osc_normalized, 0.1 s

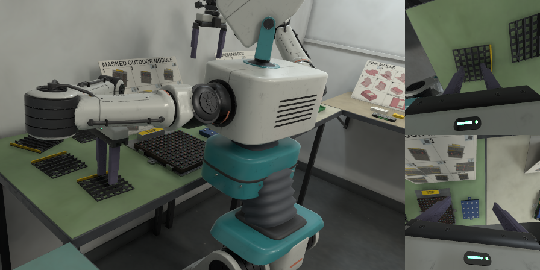R 569 -270 312, 0 0 -100, -8 -100 0, 128. L 284 332 38, 0 0 -100, 100 5 0, 50. Base. Camera -501 755 551, 66 -65 -38, -66 -74 13

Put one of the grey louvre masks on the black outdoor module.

[0.000, 0.000, 0.000, 0.000, 0.000, 0.000, -1.00, 0.002, 0.000, -0.004, 0.000, 0.000, 0.000, 0.22, 0.000, 0.000, 0.000]
